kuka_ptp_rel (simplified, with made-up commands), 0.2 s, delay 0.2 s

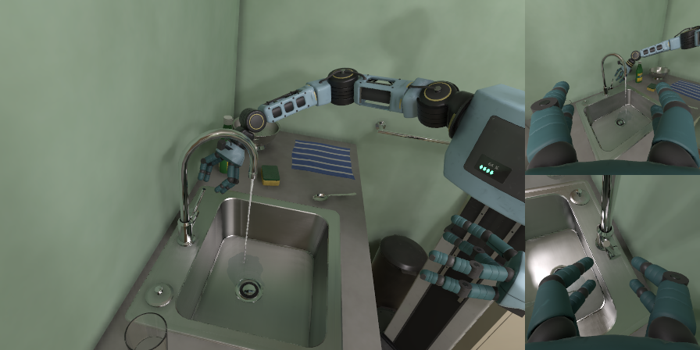R joints 53 80 -70 73 107 -35 48, 561 -547 315, 63 10 -77, 34 -93 16, 50, tips 18 -33 131, 19 33 131, -19 33 132, -19 -33 131. L joints 16 26 -10 122 -86 62 -136, 450 32 539, 24 -97 -7, -97 -23 -9, 112, tips 19 66 131, 19 -66 131, -19 -66 131, -19 66 131. Torso joints 814. Camera 917 133 891, -51 -64 -57, -82 56 10

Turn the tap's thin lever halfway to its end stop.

R: PTP_REL {A1 0.87, A2 1.01, A3 1.29, A4 -0.30, A5 0.30, A6 -2.48, A7 -0.55}
R: GRIP(50.2)
